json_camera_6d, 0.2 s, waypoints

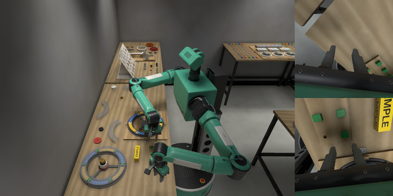R 38 291 1358, 1 81 58, -100 0 2, 37. L 61 433 1074, 0 82 58, -60 -46 65, 39. Base. Camera 1104, -1 -82 -58
{"right": {"position": [0.038, 0.291, 1.358], "rotation": [-0.012, 0.583, -0.812, -1.000, 0.005, 0.019], "gripper": 0.037}, "left": {"position": [0.061, 0.433, 1.074], "rotation": [-0.800, 0.347, -0.490, -0.600, -0.461, 0.654], "gripper": 0.039}, "base": [0.000, 0.000, 0.000]}

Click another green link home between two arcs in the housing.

{"right": {"position": [0.033, 0.310, 1.351], "rotation": [-0.019, 0.577, -0.817, -1.000, -0.006, 0.020], "gripper": 0.037}, "left": {"position": [0.061, 0.433, 1.074], "rotation": [-0.801, 0.349, -0.486, -0.599, -0.462, 0.654], "gripper": 0.039}, "base": [0.000, 0.000, 0.000]}
